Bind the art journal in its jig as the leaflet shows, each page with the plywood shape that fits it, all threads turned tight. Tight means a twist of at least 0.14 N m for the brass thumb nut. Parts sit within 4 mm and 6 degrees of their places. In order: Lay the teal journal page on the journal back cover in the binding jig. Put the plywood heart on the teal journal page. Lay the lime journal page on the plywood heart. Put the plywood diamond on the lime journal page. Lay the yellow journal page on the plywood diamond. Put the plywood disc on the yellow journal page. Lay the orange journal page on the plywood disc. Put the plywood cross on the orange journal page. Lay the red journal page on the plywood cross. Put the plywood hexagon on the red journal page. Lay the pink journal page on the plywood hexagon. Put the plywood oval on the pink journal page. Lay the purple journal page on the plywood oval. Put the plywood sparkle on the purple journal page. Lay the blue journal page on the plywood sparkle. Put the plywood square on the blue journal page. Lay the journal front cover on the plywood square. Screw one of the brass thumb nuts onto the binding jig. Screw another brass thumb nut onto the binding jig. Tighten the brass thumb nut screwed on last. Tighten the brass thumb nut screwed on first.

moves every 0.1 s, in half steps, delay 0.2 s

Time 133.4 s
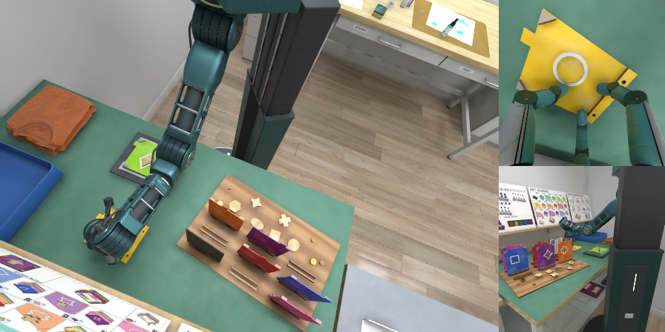C563 R427715285500600500589500455052t500467652i531518653m471517653e468665337

R442508541502538501500i498499500
R446508542500536500500i497498500
R451508539499530502500
R460504534501526502500
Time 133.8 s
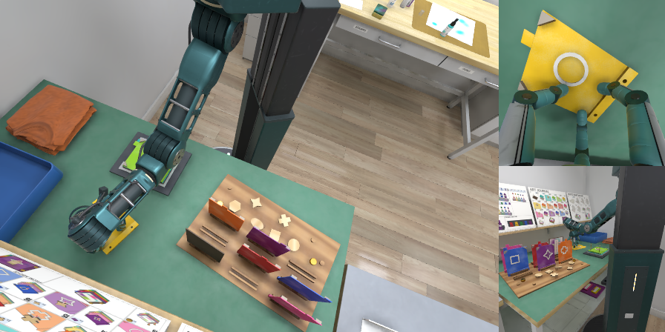C563 R416715292501600500574499433052t500467652i532518653m471517653e460662338

R475492522501516502500i496498499
R489480509i496497499
R498480501i498499499
R502490501i501500500
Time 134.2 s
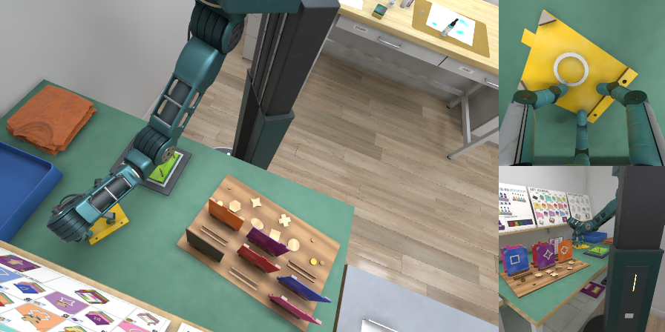C563 R409714298500600500563500422050t500466652i529517653m471517653e457661339

hold
hold
hold
R502494513497488503500
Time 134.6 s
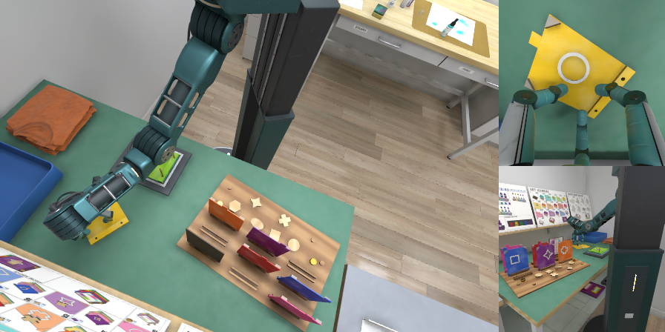C563 R409712298500600500563500422050t500466652i529516652m471517653e457661339

R508486528496478507500
R513474539495470509500
R511462539496466507500
R504458535501464502500
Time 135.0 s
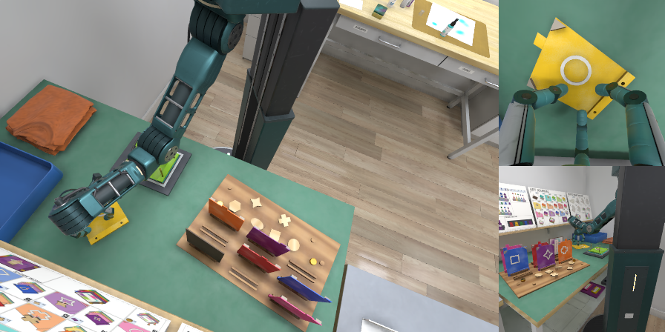C563 R410711301496600498571501429050t500466652i529517652m471517653e461669345

R498464527507464496500
R495488515511468493500
R493516508509474492500
R496540505506482493500
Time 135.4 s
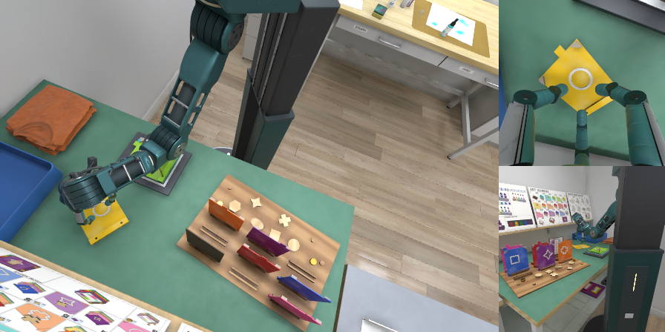C563 R411703308497600498586502449050t500466652i529517652m471517653e462672349

R497546503501488496500
R499532502501494498500t500501500
hold
hold
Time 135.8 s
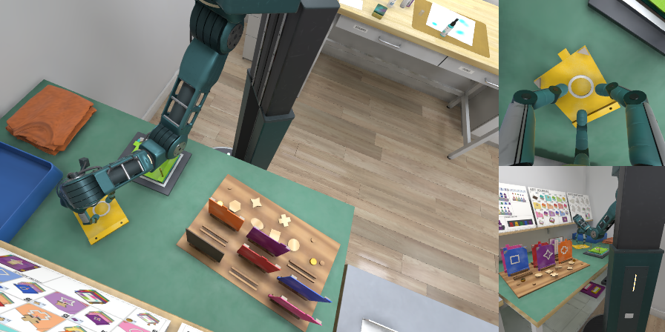C563 R410710309501600502592500460050t500466652i529517652m471517653e463674351

hold
R500496500
R500486500e500488500
R500472500e499472502
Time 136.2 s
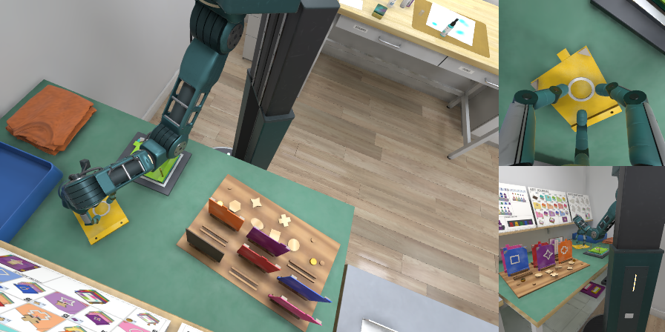C563 R410711309501600502592500460050t500467652i529517652m471517653e463674351

R500458500e500460500
R500448500e498456499
R500448500e498456499
R500454500e500456500
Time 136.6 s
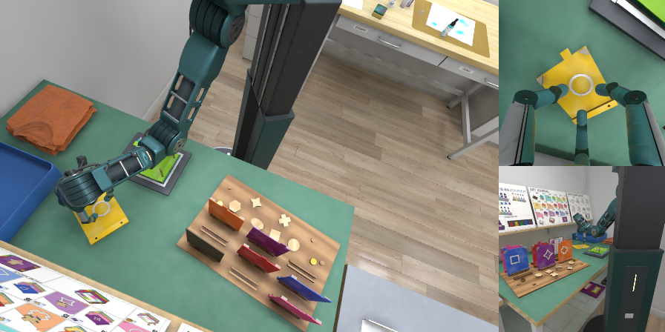C563 R410703309501600502592500460050t500467652i529517652m471517653e463667351

R500458500e501458502
R500458500e499458502
R500458500e499458502
R500456500e499458502
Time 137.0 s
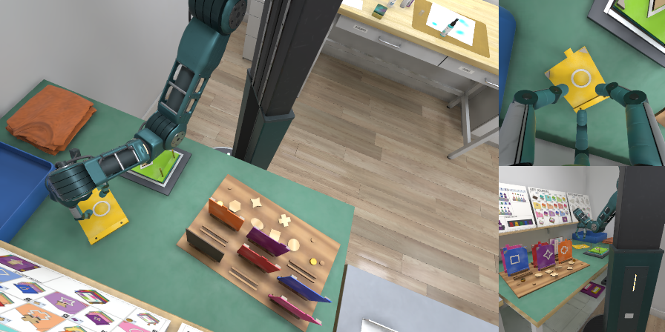C563 R410693309501600502592500460050t500467652i529517652m471517653e462658351

R500460500e501458502
R500460500e501458502
R500458500e501458502
R500460500e501458502
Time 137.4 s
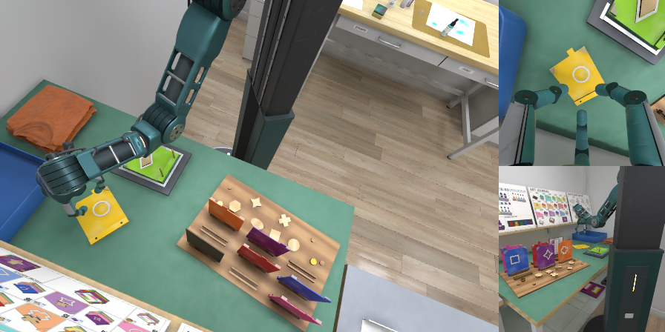C563 R410685309501600502592500460050t500467652i529517652m471517653e462649351

R500472500e503462505
hold
hold
R500500500
